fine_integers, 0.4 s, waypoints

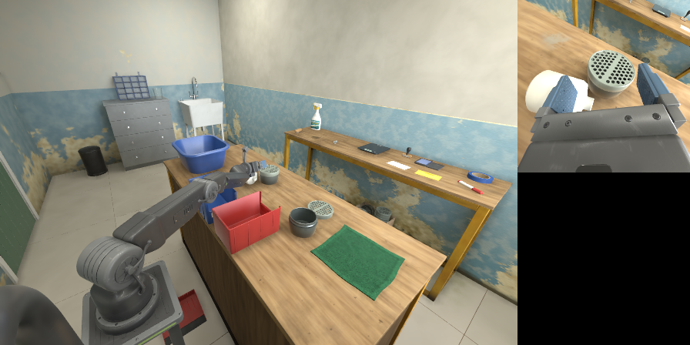R 669 458 133, 89 40 -22, 46 -80 39, 94. Camera 72 -425 636, 51 73 -46, 82 -57 0
66917,45819,13252,-22306,-9885,-19594,9353

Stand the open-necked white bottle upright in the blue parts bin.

66920,45818,12879,-22308,-9882,-19591,9353
